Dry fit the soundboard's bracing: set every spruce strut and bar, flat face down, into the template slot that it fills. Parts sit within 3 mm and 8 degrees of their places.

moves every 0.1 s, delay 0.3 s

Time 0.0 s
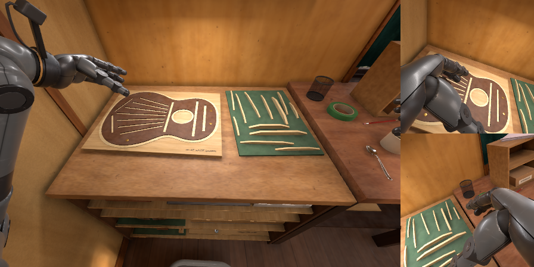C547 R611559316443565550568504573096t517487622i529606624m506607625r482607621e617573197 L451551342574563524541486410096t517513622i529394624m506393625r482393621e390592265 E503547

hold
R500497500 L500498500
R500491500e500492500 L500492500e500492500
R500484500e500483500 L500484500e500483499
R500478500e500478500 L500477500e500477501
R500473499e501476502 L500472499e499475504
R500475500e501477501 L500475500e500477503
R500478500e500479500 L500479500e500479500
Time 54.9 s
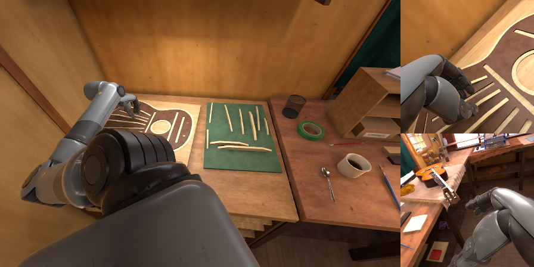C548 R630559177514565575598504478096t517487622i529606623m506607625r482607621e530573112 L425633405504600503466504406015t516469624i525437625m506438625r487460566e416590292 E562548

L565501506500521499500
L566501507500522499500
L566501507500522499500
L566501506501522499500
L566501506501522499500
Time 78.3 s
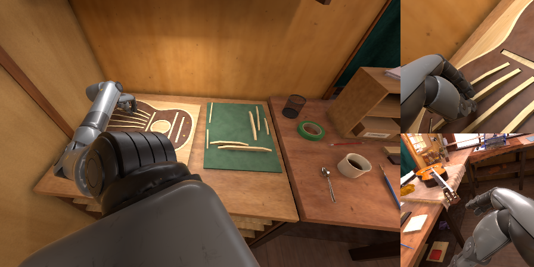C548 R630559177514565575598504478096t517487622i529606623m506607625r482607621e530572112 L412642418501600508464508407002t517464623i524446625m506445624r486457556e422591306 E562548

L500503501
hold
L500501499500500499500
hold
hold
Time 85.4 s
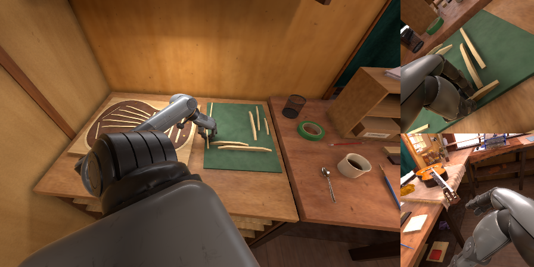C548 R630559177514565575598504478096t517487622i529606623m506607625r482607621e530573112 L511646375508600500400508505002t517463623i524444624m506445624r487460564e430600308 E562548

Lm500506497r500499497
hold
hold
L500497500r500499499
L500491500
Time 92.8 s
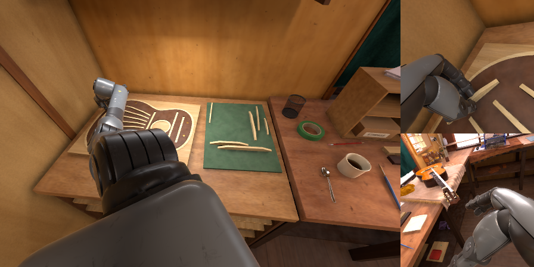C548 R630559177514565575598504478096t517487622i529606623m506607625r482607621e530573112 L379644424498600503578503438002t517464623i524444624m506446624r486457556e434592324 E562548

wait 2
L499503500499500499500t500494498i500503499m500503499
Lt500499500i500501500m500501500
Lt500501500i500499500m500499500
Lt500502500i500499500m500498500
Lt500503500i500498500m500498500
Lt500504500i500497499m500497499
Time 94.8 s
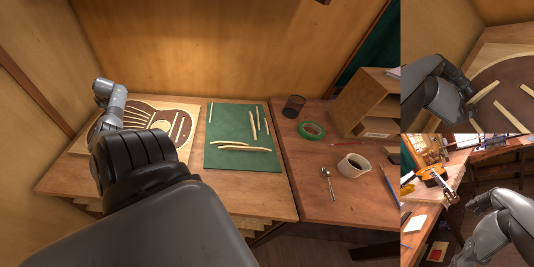C548 R630559177514565575598504478096t517487622i529606623m506607625r482607621e530573112 L379644424499600502578502438013t517470623i525439624m506440624r486457556e434591324 E562548

L514475500500505500500t500496500r500501505
L528479500500511500500t500495499r500501505
L542486500500517500500t500497500r500501505
L552495500499522500500r500501505
L558499501499527500500r500501504e497512481
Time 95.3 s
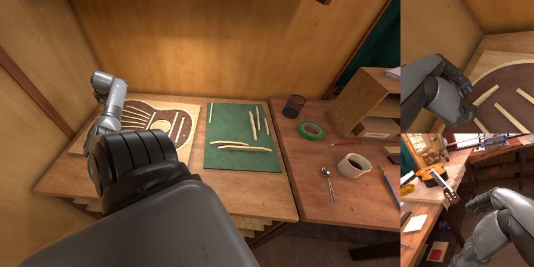C548 R630559177514565575598504478096t517487622i529606623m506607625r482607621e531573112 L382637424499600502576502435017t517472624i525438624m506438624r487458558e432592321 E562548

L557501501500529500500r500501503e496508483
L554501501500529500500e496504487
R500500500 L551501501500529499500
L549502501499529499500r500500501
L546501501499528499500
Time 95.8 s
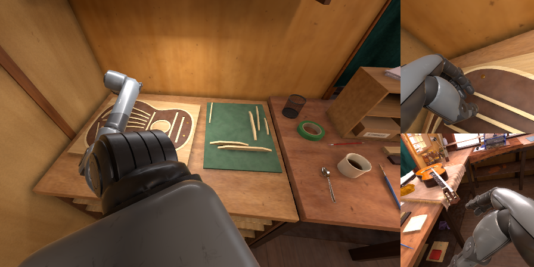C548 R630559177514565574598504478096t517487622i529606623m506607625r482607621e530573112 L412633424499600504538504407015t517469624i525438624m506438624r487460566e431599311 E562548

L546501502500529499500
L544501501500529499500
L544501501500529499500
L544501501500529499500
L544501502500528499500
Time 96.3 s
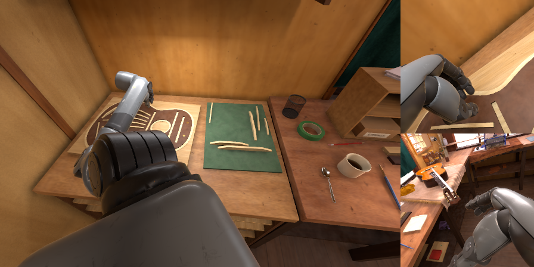C548 R630559177514565575598504478096t517487622i529606623m506607625r482607621e530573112 L438633424501600504485504401015t517469624i525438624m506438624r487460567e429598309 E562548

R500500500 L544501502500528499500
L544501501500529499500
L544501501500528499500
L545501502500528499500
L548501502500528499500
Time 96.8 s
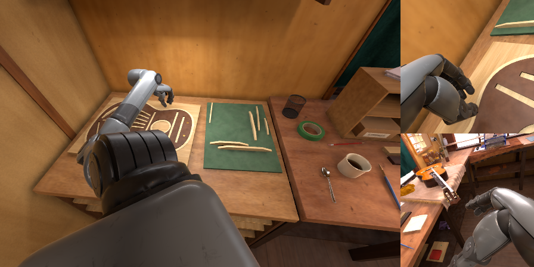C548 R630559177514565575598504478096t517487622i529606623m506607625r482607621e531573112 L462633424503600504437506423015t517469624i525438624m506438624r487460567e430595315 E562548

L549501501500528499500
L552501501499528499500
L554500501499527499500
L554501501500526499500
L551503501500523500500
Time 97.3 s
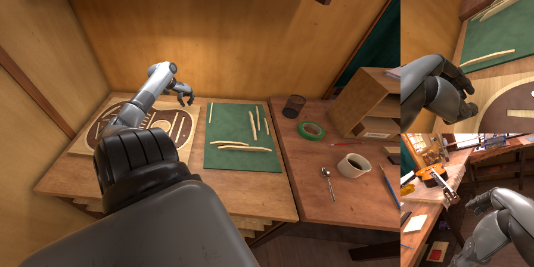C548 R630559177514565575598504478096t517487622i529606623m506607625r482607621e530573112 L487633424507600503406507466015t517469624i525438624m506438624r487460567e440591329 E562548

L543506501500517500500
L534509501500513499500
L522512500500509499500
L512513500500505500500
L504509499
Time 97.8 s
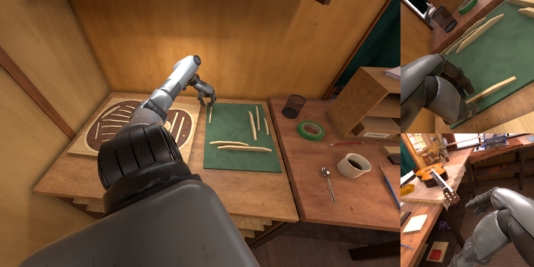C548 R630559177514565575597504478096t517487622i529606623m506607625r482607621e530573112 L513635425508600500401508506015t517469624i525438624m506438624r487460567e460586343 E562548

hold
hold
L500500500
L501500500
L501501500
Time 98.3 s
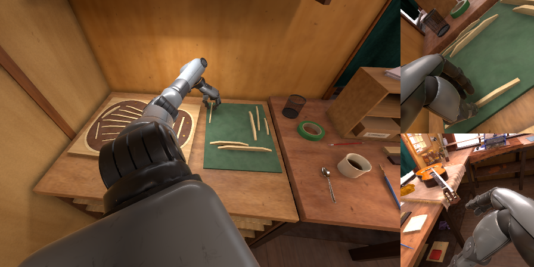C548 R630559177514565575598504478096t517487622i529606623m506607625r482607621e530573112 L518639424508600499401508513015t517469624i525438624m506438624r487460567e469585346 E562548

L501505500
L500509499500501500500
L500512499
L500513499
L501508500
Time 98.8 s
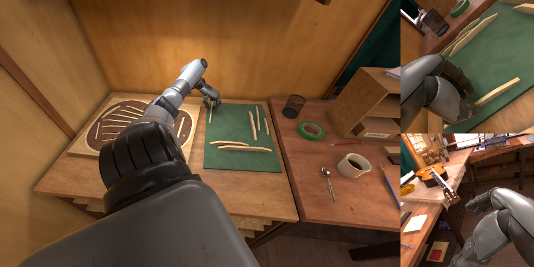C548 R630559177514565575598504478096t517487622i529606623m506607625r482607621e530573112 L518640425508600499401508513015t517469624i525438624m506438624r487460567e470585346 E562548

hold
hold
hold
hold
L499500500t500497500i500501501m500502501
Lt500495500i500503501m500504501
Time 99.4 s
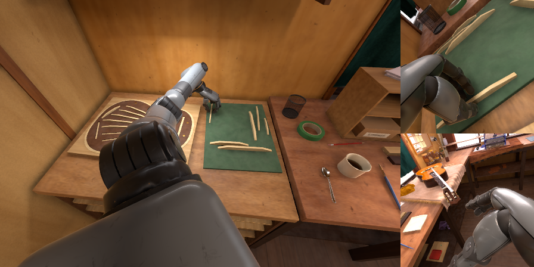C548 R630559177514565575598504478096t517487622i529606623m506607625r482607621e530573112 L519644424508600499401509513015t517469624i525438624m506438624r487460567e472585346 E562548

L499500500t500495500i500504500m500504500
L499500500t500495500i499506500m500506500
Lt500495500i499506500m500506500
Lt500499500i499506500
Lt500496499i500502499m500502499
Lt501490497i500504498m500503498r500500498
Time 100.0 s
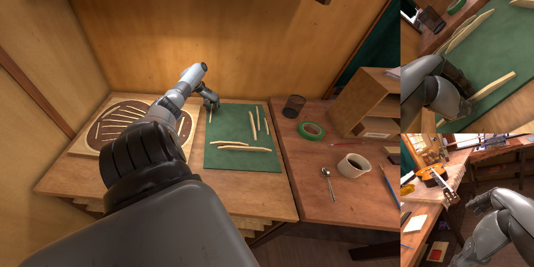C548 R630559177514565575598504478096t517487622i529606623m506607625r482607621e530573112 L518644424508600499401508513007t517465624i525441625m506441625r487460567e472585346 E562548

Lt502485494i500505497m500504496r500500497
Lt502485494i500506497m500505496
Lt501485495i499508497m500507497r500500497
Lt501486496r500500497
L499500500r500500497
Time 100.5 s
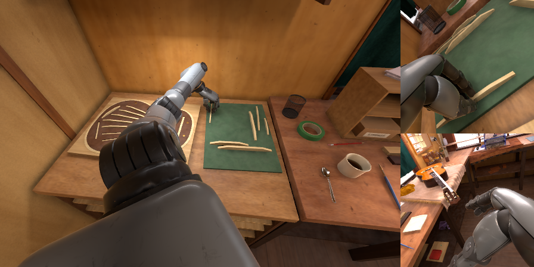C548 R630559177514565575598504478096t517487622i529606623m506607625r482607621e530573112 L518645424508600499401508513003t517463624i524444625m506444625r487460565e472585346 E562548

Lr500500497
hold
Lt502486495r500499497
hold
hold
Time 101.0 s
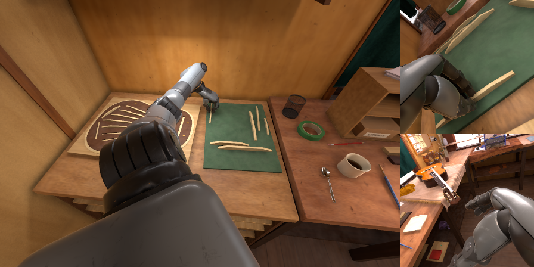C548 R630559177514565575598504478096t517487622i529606623m506607625r482607621e530573112 L518645424508600499401508513002t517462624i524444625m506444625r487460561e472585346 E562548

L500499500r500499498
L500494500
L499487500
L497479499500498500500
L491474496500495500500
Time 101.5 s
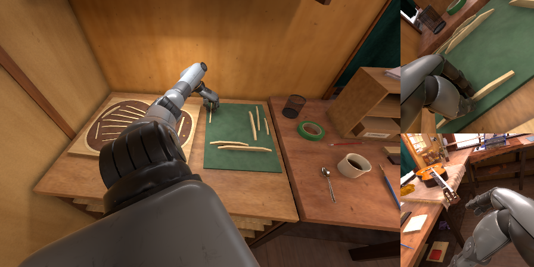C548 R630559177514565575598504478096t517487622i529606623m506607625r482607621e530573112 L518644424508600499401508513002t517462624i524444625m506444625r487458557e472585346 E562548

L477476490500491500500
L463480483501486500500
L450488477501480499500
L442494473500475499500
L440497473500472500500
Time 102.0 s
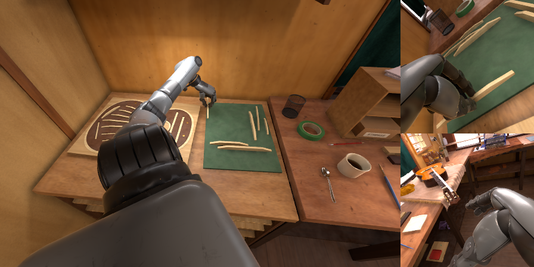C548 R630559177514565575598504478096t517487622i529606623m506607625r482607621e530573112 L511633421508600501400508504002t517462624i524444625m506444625r487458556e459587342 E562548

L442498474500471501500
L445500475500470501500
L447500476500470500500
L449499477500470500500
L450499478500471501500
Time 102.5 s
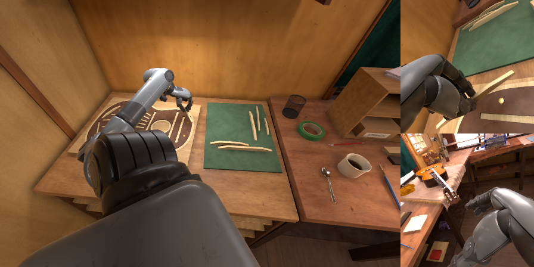C548 R630559177514565575598504478096t517487622i529606623m506607625r482607621e531573112 L484631409506600504408507462002t517462624i524444625m506444625r487458556e431594316 E562548

L450500477500471501500
L449500477500471501500
L448499476500471501500e504508459
L446499476500471500500
L443500474500471500500
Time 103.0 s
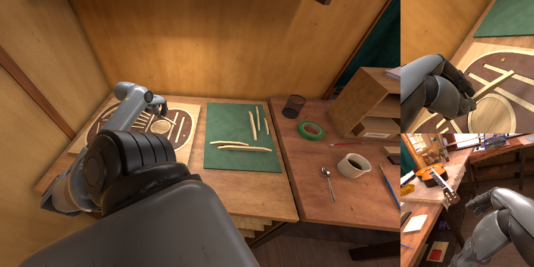C548 R630559177514565575598504478096t517487622i529606623m506607625r482607621e531573112 L453631396502600506447507416002t517462624i524444625m506444625r487458556e421598289 E562548

L441501473500472501500
L447503475499477501500
L454506479499482501500
L465513485499487501500
L476519490500492501500
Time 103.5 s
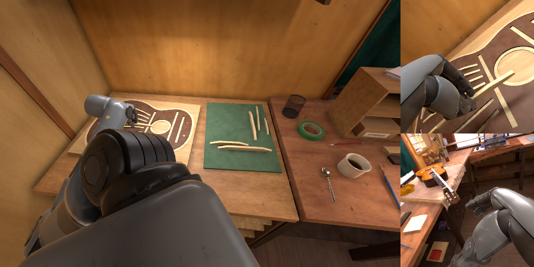C548 R630559177514565575598504478096t517487622i529606623m506607625r482607621e531573112 L422631383499600506497506400002t517462624i524444625m506444625r487458556e424601268 E562548

L489518496500496500500
L497515498
L501508500
L501503500500500501500
hold
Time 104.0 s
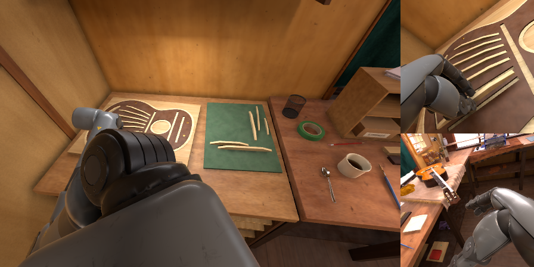C548 R630559177514565575598504478096t517487622i529606623m506607625r482607621e531573112 L409638377498600505515505401002t517462624i524444625m506444625r487458556e428602262 E562548

L500500500
hold
L499502498
L500505496501501500500
L500506498501500500500
L500506500500498500500
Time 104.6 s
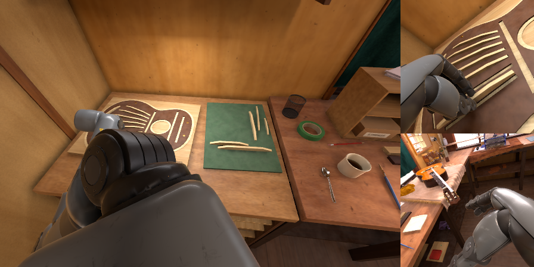C548 R630559177514565575598504478096t517487622i529606623m506607625r482607621e531573112 L409640377497600505515505401002t517462624i524444625m506444625r487458556e428603262 E562548

L500504501500498500500
hold
hold
hold
hold
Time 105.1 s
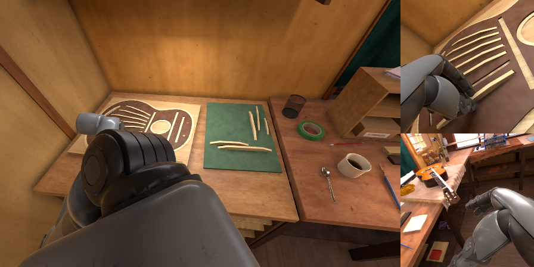C548 R630559177514565575598504478096t517487622i529606623m506607625r482607621e530573112 L408643376497600506517506402002t517462624i524444625m506444625r487458556e430604261 E562548

hold
L500502501501502498500
L499503502501503496500
L498503501501502497500
L499502500
L500501500500500499500
hold
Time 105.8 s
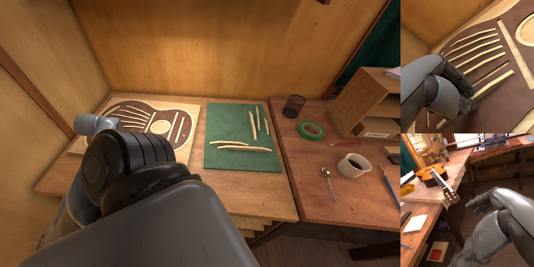C548 R630559177514565575598504478096t517487622i529606623m506607625r482607621e530573112 L408643376501600507514507401002t517462624i524444625m506444625r487458556e429603261 E562548

hold
Lt502490497i499507498m500505498r500499500
L501501500499500500500t500497499i500502499m500502499r500499500
Lt500501500i500499500m500499500r500501500
Lt500501500i500499500m500499500r500501500
L500501500t500502500i500498500m500498500
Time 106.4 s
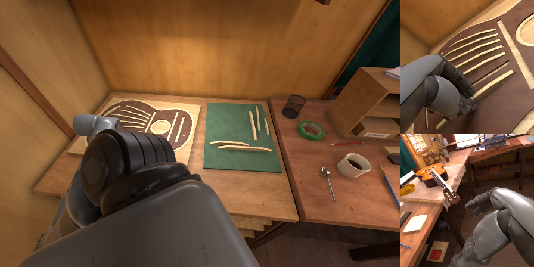C548 R630559177514565575598504478096t517487622i529606623m506607625r482607621e530573112 L408644377502600507514507401002t517462624i524443625m506444625r486458556e429603261 E562548

Lt500503500i500498500m500498500
Lt500507500i501495499m500495499r500500502
Lt500507500r500501505
Lt500507501i500497500r500501507
Lt500506500m500499500r500502506
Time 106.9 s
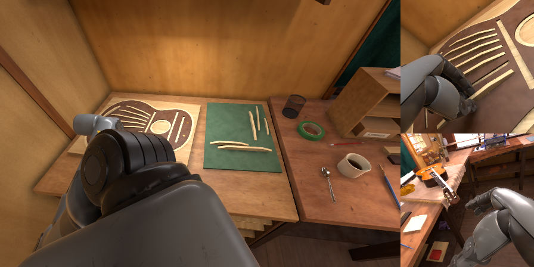C548 R630559177514565575598504478096t517487622i529606623m506607625r482607621e530573112 L409644377502600506514506401006t517463624i525441625m506442625r487458556e429603261 E562548

Li500501500r500501505
hold
Lt500503501r500500502
hold
hold
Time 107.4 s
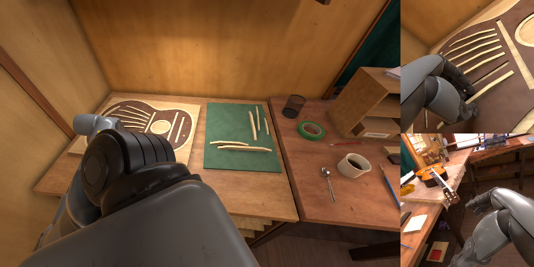C548 R630559177514565575598504478096t517487622i529606623m506607625r482607621e530573112 L409644377502600506514506401016t517470623i525437625m506437624r487460564e429603261 E562548

Lt500502501
hold
L499497500
L500490500t500502501
L504481501500501500500t500499500
L511475502500502500500t500497500
L524477503500505500500
L540484506500508500500
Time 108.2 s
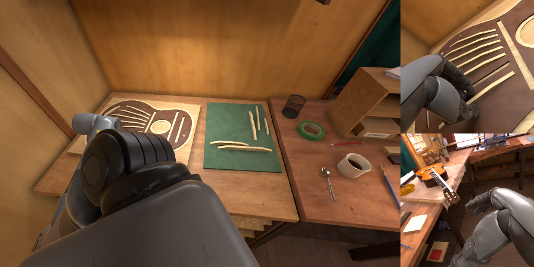C548 R630559177514565575598504478096t517487622i529606623m506607625r482607621e531573112 L409642376502600506514506401018t517472624i525438625m506437624r487460566e428602261 E562548

L554492508500511500500
L562498509500514500500
R500500500 L565500509500517500500
L566500508500518500500
L567500508500519499500
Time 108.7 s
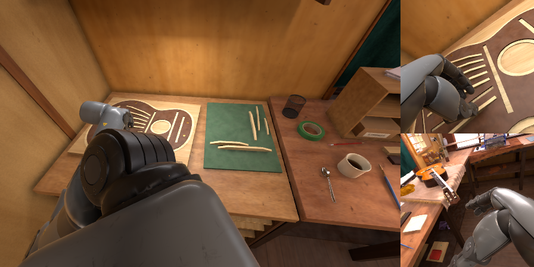C548 R630559177514565575598504478096t517487622i529606623m506607625r482607621e531573112 L422632378502600506505506400015t517469624i525438625m506437624r487460566e427602263 E562548

L566501508500520499500
R500500501 L565501508500521500500
L565501509500522500500
L566501509500523499500
L566501508500523499500
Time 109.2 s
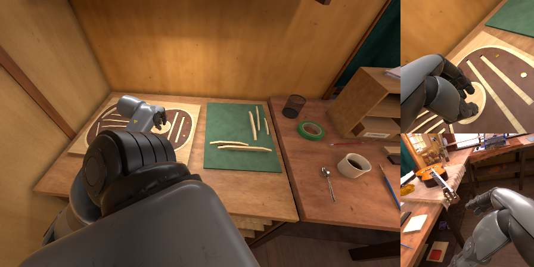C548 R630559177514565575598504478096t517487622i529606623m506607625r482607621e530573112 L461632382504600505469506405015t517469624i525438625m506437624r487460566e429606272 E562548

L566501508500523500500
L566501508500523500500e517503545
L566501509500524499500e522502546
L566501509500523499500e526500546
L566500508500523499500
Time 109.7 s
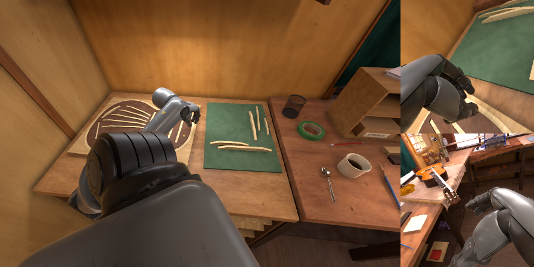C548 R630559177514565575598504478096t517487622i529606623m506607625r482607621e531573112 L497632386505600504432506427015t517469624i525438625m506437624r487460566e432607293 E562548

L566500508500522499500
L567501508500521499500
L567501508501520499500
L567501508501519499500
L566501508500518499500
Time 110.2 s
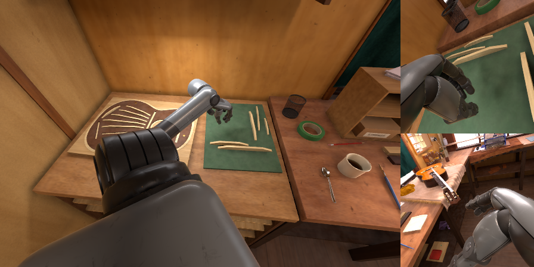C548 R630559177514565575598504478096t517487622i529606623m506607625r482607621e531573112 L533632390506600501408506462015t517469624i525438625m506437624r487460566e447606318 E562548

L564501507500516499500e560488524
L560501507501514499500e560487517
L552505505501511499500
L542509504500508500500
L529513502500506500500
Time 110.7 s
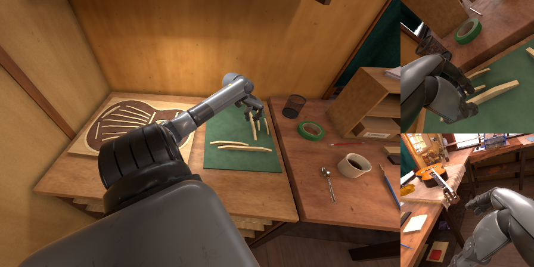C548 R630559177514565574597504478096t517487622i529606623m506607625r482607621e530573112 L567632394507600500400507496015t517469624i525438625m506437624r487460566e475600336 E562548

L517514502
L508512500501501499500
hold
L500501500
hold
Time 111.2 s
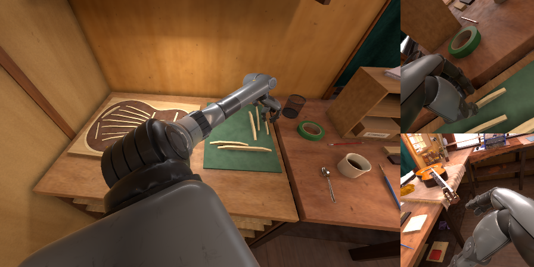C548 R630559177514565575597504478096t517487622i529606623m506607625r482607621e530573112 L587637397507600499401507510015t517469624i525438625m506437624r487460566e497594340 E562548

hold
L501504500499501500500
L500509500
L500512499
R500500499 L500514499
